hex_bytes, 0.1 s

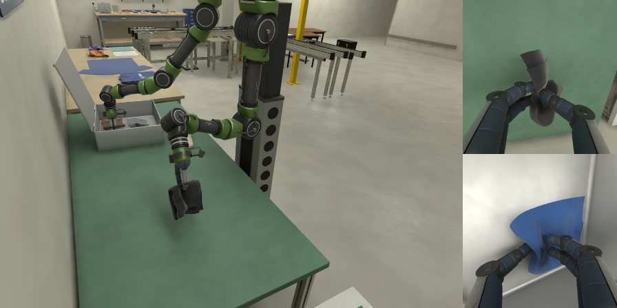R -650 784 1505, 15 91 -38, 34 -41 -85, 23, tips 0 -20 144, 12 19 146, -12 20 146. L -141 629 820, 6 99 -13, 37 -14 -92, 0, tips 0 6 141, 12 -10 145, -12 -10 145. Base. Camera 817, 2 51 86, 100 -4 0

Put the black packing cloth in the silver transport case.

7FD7ED7EE84B7F97FFADE800800800800800800800800800800800800800800800FFF800800800800800800800800800800800800
